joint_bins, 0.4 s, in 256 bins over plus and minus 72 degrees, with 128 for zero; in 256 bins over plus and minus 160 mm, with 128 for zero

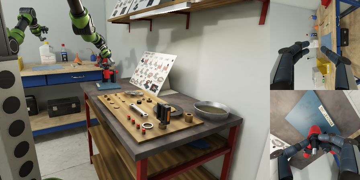R joints -19 41 43 -38 -95 -74, 667 -93 990, 0 0 -100, -5 100 0, 21, tips 0 -22 128, 12 16 129, -12 18 130. L joints 20 8 124 0 -99 0, 611 414 1241, 90 33 -30, -29 -10 -95, 30, tips 0 24 145, 12 -23 146, -12 -23 146. Torso joints 802. Base. Camera -504 -705 1223, 91 29 -30, 31 -95 1

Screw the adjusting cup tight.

128 121 141 126 135 110 61 128 126 128 128 133 128 128 131 128 128 128 128 128 128 128 61 128 128 128 128 128 128 128 128 128 128 128 128 128
